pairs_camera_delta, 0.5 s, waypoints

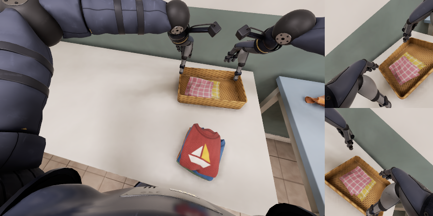R 282 -163 528, -8 58 81, 1 -81 58, 96, tips 15 -12 123, 21 106 124, 4 106 125, -12 107 122, -29 105 102. L 96 -191 542, 6 60 80, -35 76 -55, 96, tips 15 13 123, 21 -105 125, 4 -106 126, -13 -107 122, -27 -103 103. Base. Head 8 56. Camera 554, 0 -56 -83

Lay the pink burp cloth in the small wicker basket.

R: position x=+5 y=+43 z=-53 rotation rx=+1.1 ry=+3.9 rz=-0.4 thumb thumb_x=+0 thumb_y=+0 thumb_z=+0 index index_x=+0 index_y=+0 index_z=+0 middle middle_x=+0 middle_y=+1 middle_z=+0 ring ring_x=+0 ring_y=+0 ring_z=+0 little little_x=+0 little_y=+0 little_z=+0 | L: position x=-65 y=+26 z=-42 rotation rx=+2.0 ry=-3.3 rz=-0.2 thumb thumb_x=+0 thumb_y=+0 thumb_z=+0 index index_x=+0 index_y=-1 index_z=+0 middle middle_x=+0 middle_y=+1 middle_z=+0 ring ring_x=+0 ring_y=+0 ring_z=+0 little little_x=+0 little_y=-1 little_z=-1 | base forward=+0 left=+0 turn_left=+0.0
